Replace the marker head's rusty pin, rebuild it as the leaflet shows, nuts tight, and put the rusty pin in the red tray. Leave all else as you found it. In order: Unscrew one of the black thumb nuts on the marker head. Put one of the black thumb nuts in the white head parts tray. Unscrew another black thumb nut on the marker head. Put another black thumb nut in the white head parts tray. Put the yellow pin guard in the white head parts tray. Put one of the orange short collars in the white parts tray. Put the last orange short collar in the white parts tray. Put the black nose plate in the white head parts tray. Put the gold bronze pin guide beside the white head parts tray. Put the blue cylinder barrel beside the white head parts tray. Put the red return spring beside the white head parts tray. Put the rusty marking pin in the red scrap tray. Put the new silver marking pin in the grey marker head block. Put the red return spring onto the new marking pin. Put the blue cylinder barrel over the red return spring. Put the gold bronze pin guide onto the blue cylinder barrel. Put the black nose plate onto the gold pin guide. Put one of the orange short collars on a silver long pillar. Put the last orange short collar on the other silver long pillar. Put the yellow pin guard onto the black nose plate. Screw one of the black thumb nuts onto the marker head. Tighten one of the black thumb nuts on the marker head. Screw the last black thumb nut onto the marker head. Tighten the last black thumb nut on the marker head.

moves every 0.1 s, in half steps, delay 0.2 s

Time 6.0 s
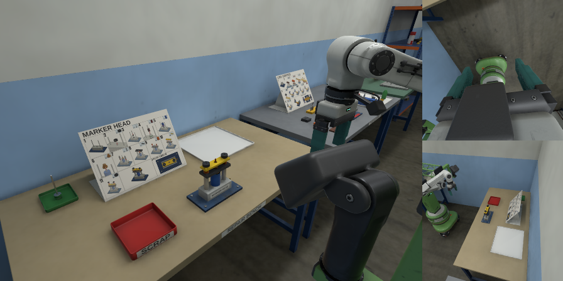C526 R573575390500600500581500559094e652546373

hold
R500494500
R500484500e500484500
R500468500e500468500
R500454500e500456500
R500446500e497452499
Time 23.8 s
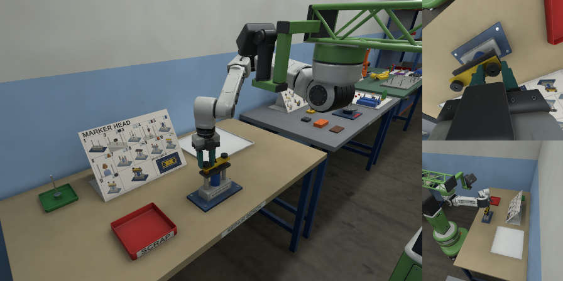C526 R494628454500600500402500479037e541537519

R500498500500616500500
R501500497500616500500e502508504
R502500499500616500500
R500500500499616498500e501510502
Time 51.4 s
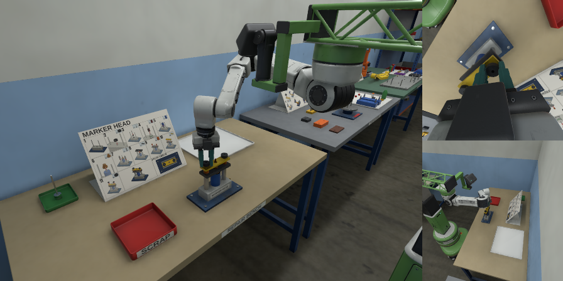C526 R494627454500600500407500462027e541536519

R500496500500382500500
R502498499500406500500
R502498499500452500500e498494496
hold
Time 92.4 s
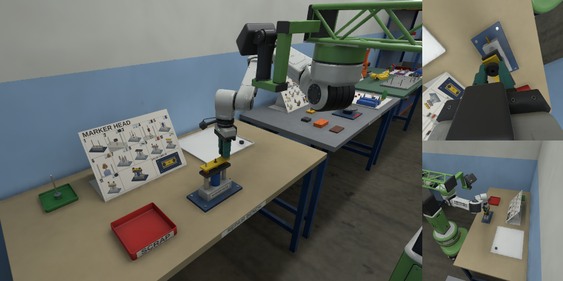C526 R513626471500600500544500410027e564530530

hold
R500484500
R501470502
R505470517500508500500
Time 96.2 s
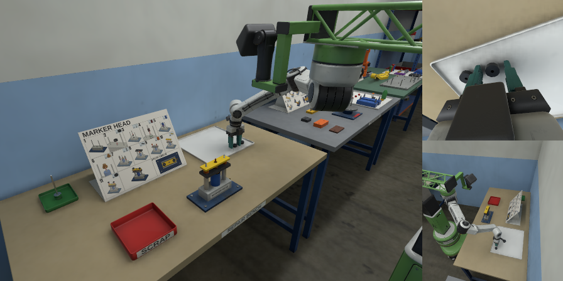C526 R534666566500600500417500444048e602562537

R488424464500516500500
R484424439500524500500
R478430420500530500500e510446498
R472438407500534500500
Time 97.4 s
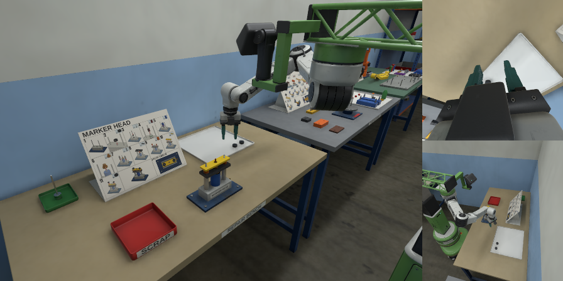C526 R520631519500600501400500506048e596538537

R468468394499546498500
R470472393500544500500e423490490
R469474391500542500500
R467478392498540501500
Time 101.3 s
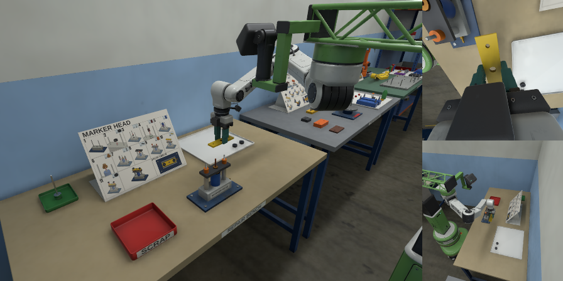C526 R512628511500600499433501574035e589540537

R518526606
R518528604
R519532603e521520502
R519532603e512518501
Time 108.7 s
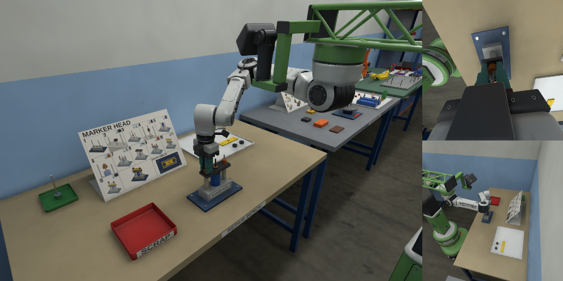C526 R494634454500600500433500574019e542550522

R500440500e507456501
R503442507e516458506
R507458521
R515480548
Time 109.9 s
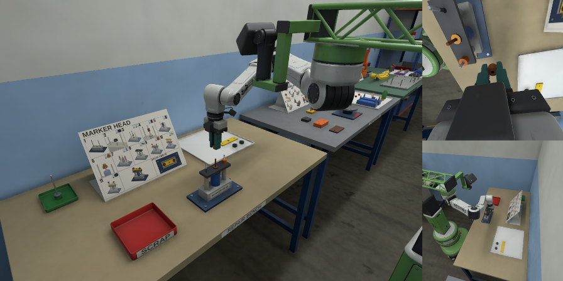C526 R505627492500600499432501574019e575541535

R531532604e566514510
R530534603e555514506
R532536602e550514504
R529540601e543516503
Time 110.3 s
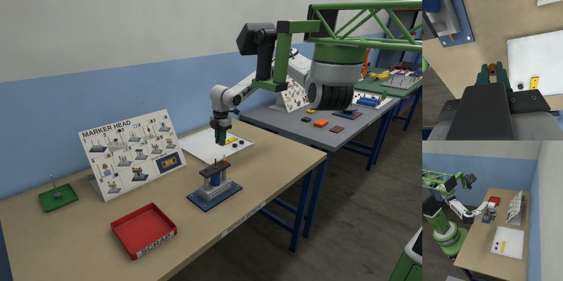C526 R513635517501600499432501574019e588544537

R529542601
R529544599
R530546598
R529552594
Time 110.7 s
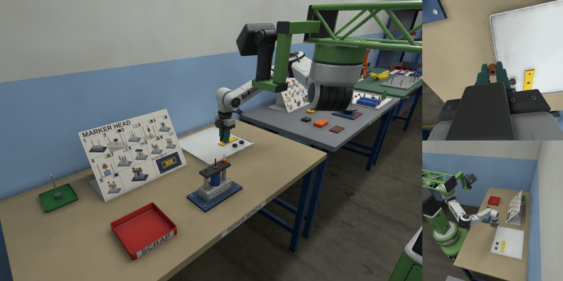C526 R519644538501600499432501574019e596549538

R527560591e506536499
R523568575e497540499
R515574553e490548498
R509566529e494548496
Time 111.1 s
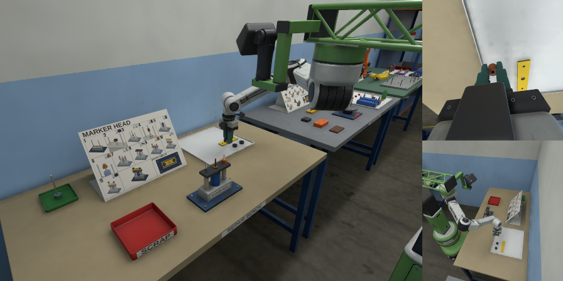C526 R524657555501600499433501574019e598557538

R503546512e492532497
R501528502
hold
hold
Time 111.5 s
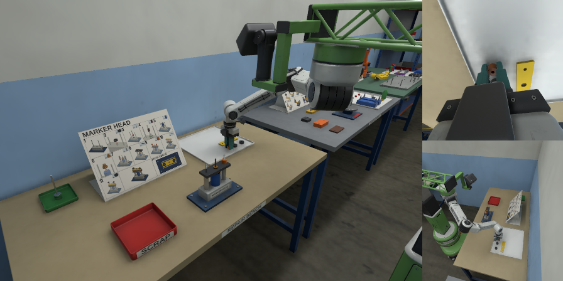C526 R525666558500600500432501574019e596564537

hold
R500500500500500500513
hold
hold
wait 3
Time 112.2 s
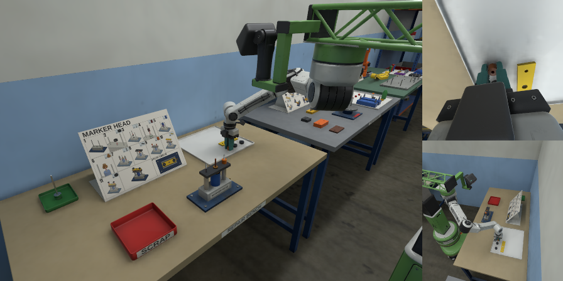C526 R525667558500600500432500574029e596565537

R500490500
R500474500
R499452494
R497436484
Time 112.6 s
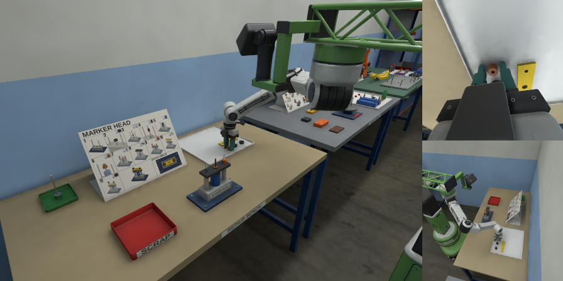C526 R525665558500600500432500574032e597563537

R495428463e514450502
R491432436e512446501
R488438418
R489444411
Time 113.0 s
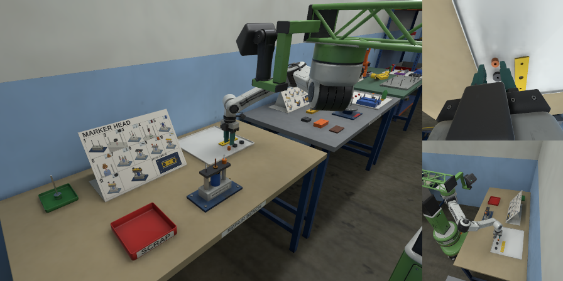C526 R524652552500600500432500574032e600553538

R487448407e497464499
R486452404e488464499
R485458402e482472499
R487460403e478478499
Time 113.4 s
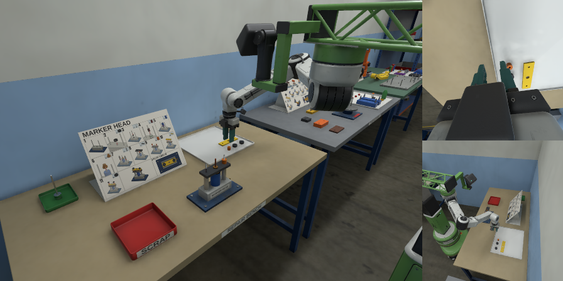C526 R521640533500600500433500574032e599546537

R487460401e476478500
R486462399e464480498
R486464399e457482497
R486466399e450486496
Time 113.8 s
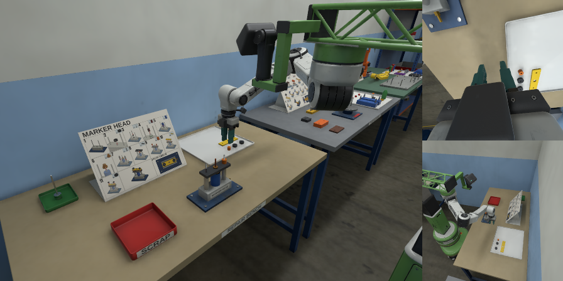C526 R519632513500600500433500574032e594541537

R486470399e443488495
R485470397
R486474399
R487480403
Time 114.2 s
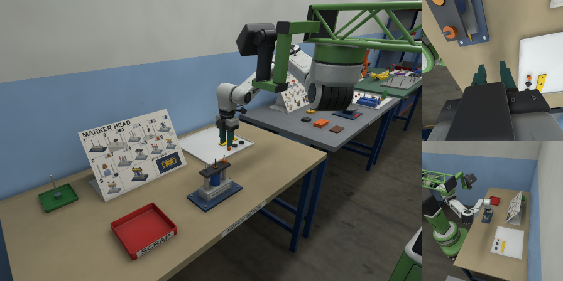C526 R515624489500600500433500574032e581538536

R489492422
R492506449
R498526475
R498548490e486532502
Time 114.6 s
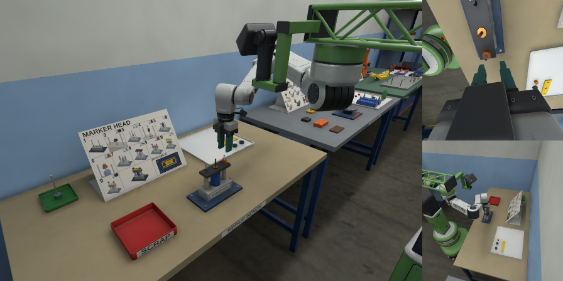C526 R513622472500600500433500574032e568539533

R499554498
R500546500
R502530499
R500514500
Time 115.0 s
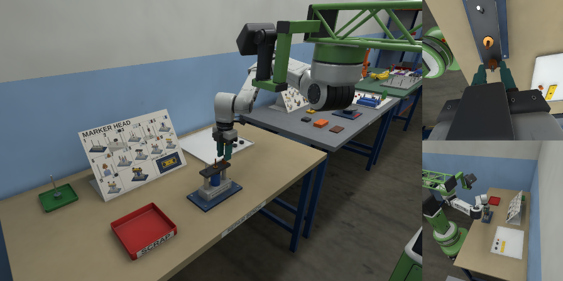C526 R513631471501600500432501574032e565547533

hold
hold
hold
R500498500501500502468
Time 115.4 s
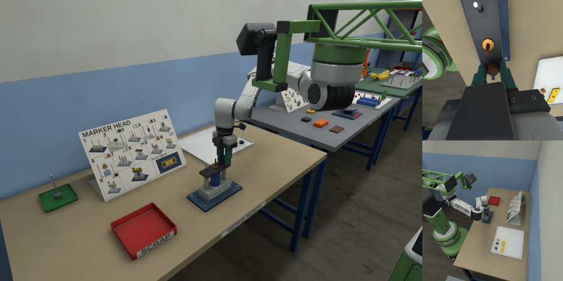C526 R513634471500600500432500574032e565548533

hold
hold
hold
hold
hold
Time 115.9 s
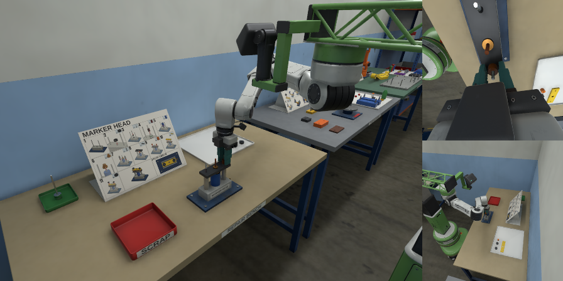C526 R513634471500600500433500574019e566548533

R500490500
R500472500
R500454500
R502440499
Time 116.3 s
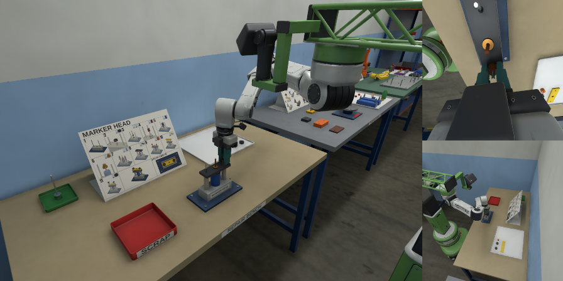C526 R512632471500600500433500574019e566547533

R501444508e514452498
R501464522e522462501
R503486547
R506504578
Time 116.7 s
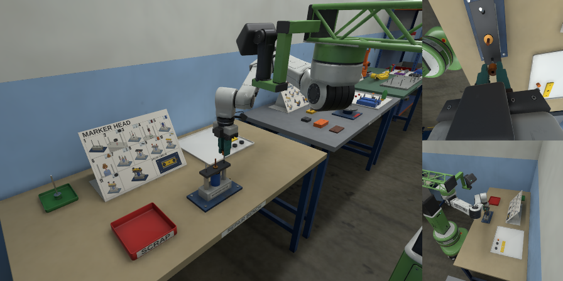C526 R513621473500600500432500574019e569538533

R507516600
R509526608
R509530608e561510508
R509534608e551512506
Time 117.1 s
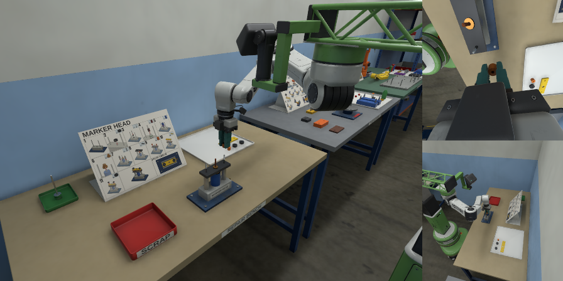C526 R514623489500600500432500574019e583539536

R508536606e544516505
R508540606e537518503
R507542604
R506546602
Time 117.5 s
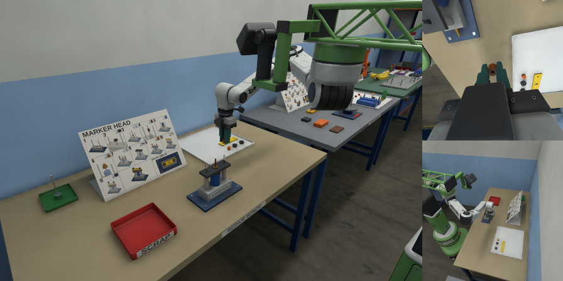C526 R516632515500600500432500574019e593542537

R507552600
R506556598
R506562593e496538502
R507570584
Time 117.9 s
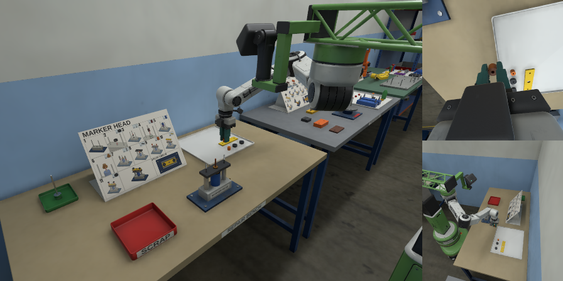C526 R517641534500600500432500574019e596550538

R504578568
R502584545
R500572524
R499552507e488532497
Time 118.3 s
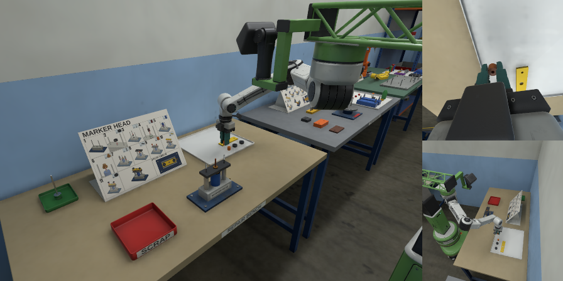C526 R518657550500600499432500574019e594561537

R499528498
R499510498
hold
R500500500
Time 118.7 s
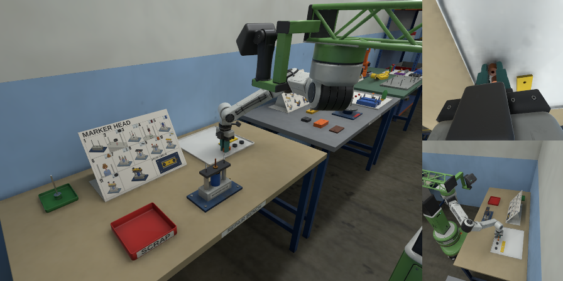C526 R518666552500600500432500574019e592565537

hold
R500500500500502500539
hold
R500500500500500500500
hold
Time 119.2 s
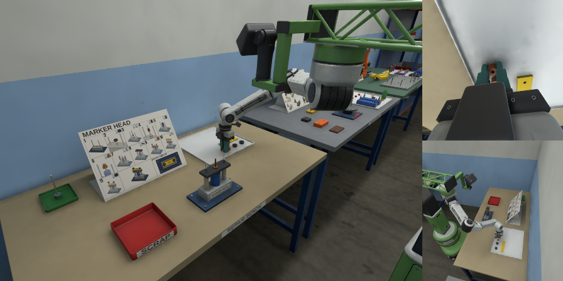C526 R518666552500600500433500574019e592565537

hold
hold
hold
hold
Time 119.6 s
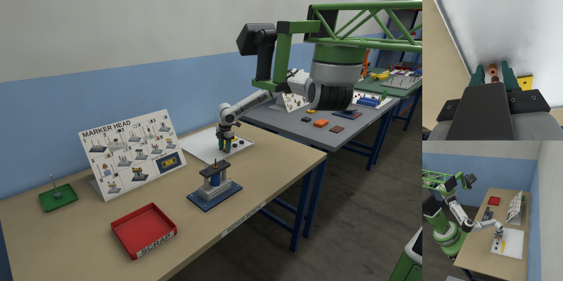C526 R518666552500600500433500574053e592565537

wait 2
R500496500
R500482500
R501462497
R498440486
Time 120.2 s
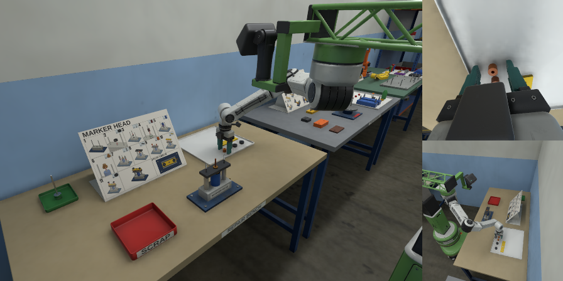C526 R518665552500600500433500574058e592565537

R495428469e511450504
R491426445
R486430425
R484436411
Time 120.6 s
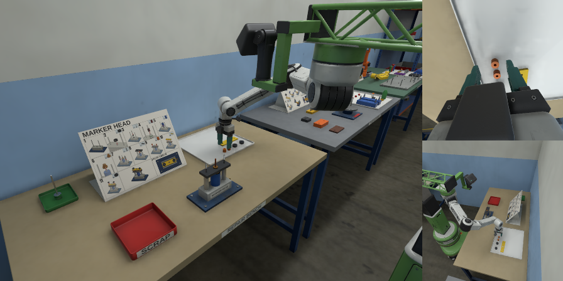C526 R518653548500600500433500574058e595555538

R484442404e484458498
R485446402
R484450400
R483452398
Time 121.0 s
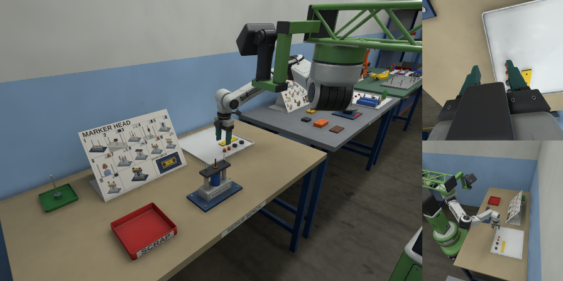C526 R514640529500600501433499574058e593547538

R482456396
R483458398e454476494
R483460398e443472490
R482462394
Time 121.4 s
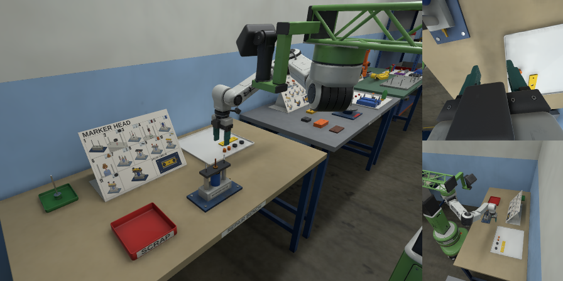C526 R510629505500600501433499574058e585542537

R483466394
R483470394
R482474394
R483486398e418496473
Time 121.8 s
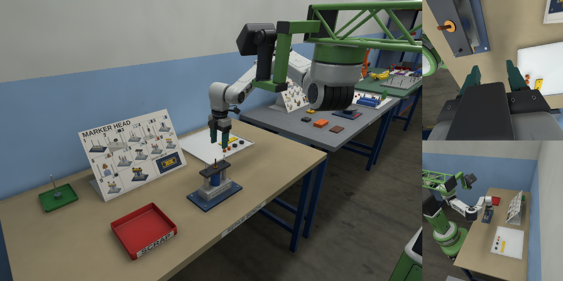C526 R507622485500600500433499574058e571539534

R485498408
R489520437
R494542468
R500560489
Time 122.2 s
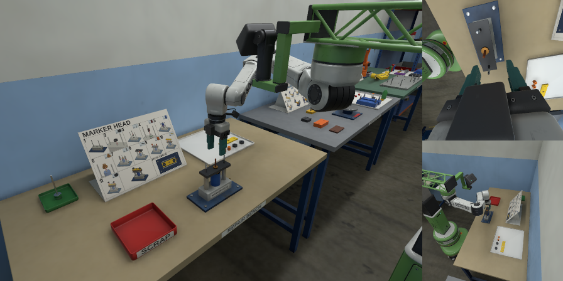C526 R504621465500600501433499574058e556540528

R501566497
R500558500e494536501
R500544500
R500522500
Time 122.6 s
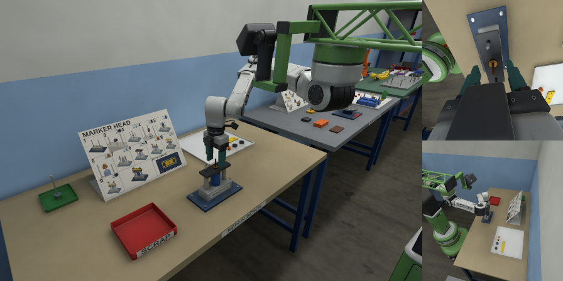C526 R503634463500600500433500574058e553549528

hold
R500500500
hold
hold
R500498500500500500460
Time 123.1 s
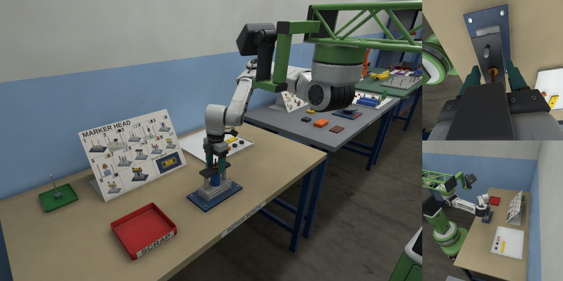C526 R503637463500600500433500574058e552551528

R500498500500500500460
R500498500500500500460
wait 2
R500500500500500500460
R500500500500500500490
R500500500500500500490
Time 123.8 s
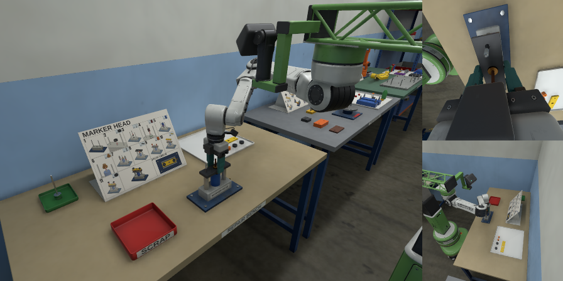C526 R503637463500600500433500574046e552551528

R500490500500500500490
R500474500
R500454500
R502438499
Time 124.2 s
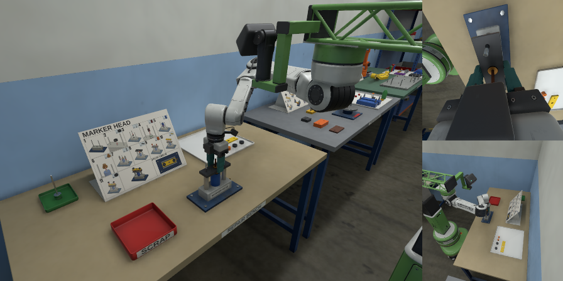C526 R503635463500600500433500574046e553550528

R501434502
R500442504
R500460520e519464503
R499480547
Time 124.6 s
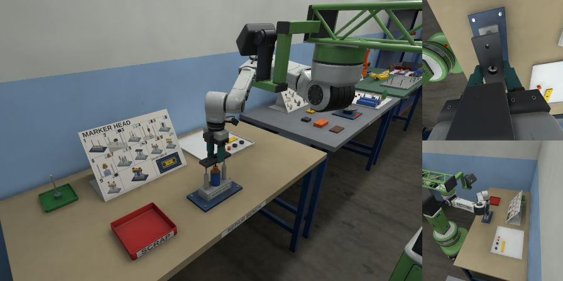C526 R503622464500600500433500574046e555541528

R497498576
R495510596
R493518604e560506522
R494524605e554510518
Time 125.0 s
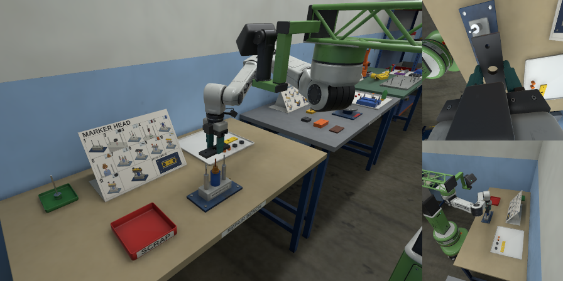C526 R503622480500600500433500574046e565539532

R496528605e548512514
R496530605e540516511
R495530603e535516509
R495534603e527520508
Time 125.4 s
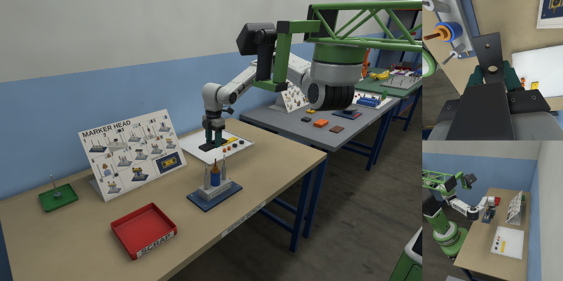C526 R501628502500600500433500574046e575542535

R496536600e518524505
R496538598e515524504
R496540598e508530503
R496542598e505532502
